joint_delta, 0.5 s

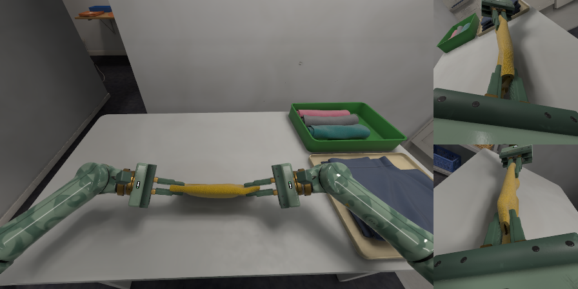R joints 31 44 -35 108 129 -65 90, 443 -93 93, 3 95 -30, 80 16 58, 13. L joints 32 48 -37 107 131 -62 86, 447 106 92, 5 -95 -31, -80 15 -59, 13. Torso joints 237. Base. Head 0 45. Camera 192 0 523, 71 0 -71, 0 -100 0

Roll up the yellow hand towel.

R509472530484499449341495 L507471533482498445347494 B500500500 E499500
